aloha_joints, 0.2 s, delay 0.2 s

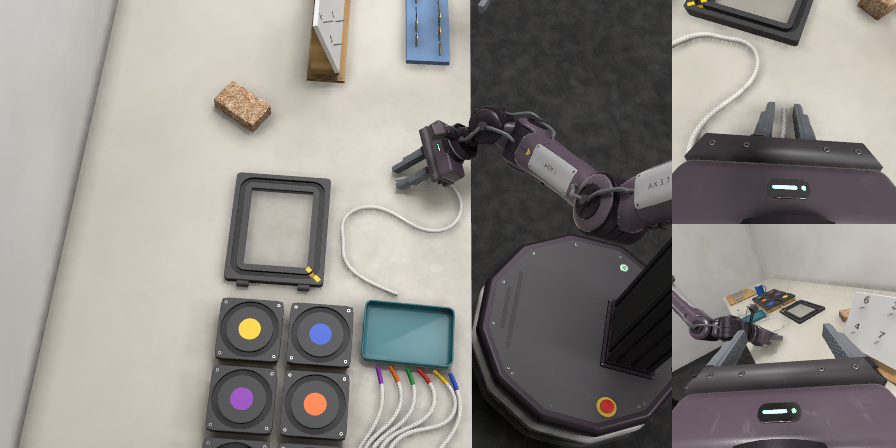R joints 35 60 -73 69 -7 63 -128, 504 -248 221, 30 94 -15, 93 -32 -17, 110. L joints 24 -1 -79 46 40 -55 -112, 518 37 17, 65 30 -69, 42 -91 0, 26. Torso joints 945. Camera 477 867 1467, 8 -43 -90, -97 -26 3
[0.416, -0.020, -1.382, 0.800, 0.707, -0.954, -1.952, 0.23, 0.606, 1.047, -1.279, 1.211, -0.120, 1.092, -2.230, 1.00, 0.945]

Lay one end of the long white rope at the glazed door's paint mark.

[0.416, -0.020, -1.381, 0.800, 0.705, -0.955, -1.953, 0.00, 0.607, 1.046, -1.279, 1.210, -0.120, 1.092, -2.230, 1.00, 0.945]
